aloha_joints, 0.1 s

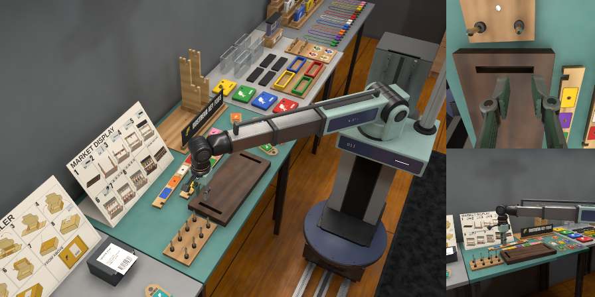R joints 39 92 168 138 0 -92 -39, 649 -478 911, 0 0 -100, 0 -100 0, 26. Torso joints 626. Base. Camera 1553 107 2148, -64 -35 -68, -48 87 0
[0.673, 1.601, 0.168, 0.138, -0.001, -1.601, -0.674, 0.27, 0.626, 0.000, 0.000, 0.000]

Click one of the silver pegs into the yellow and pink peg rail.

[0.674, 1.602, 0.168, 0.138, -0.001, -1.600, -0.674, 0.27, 0.626, 0.039, 0.000, 0.000]
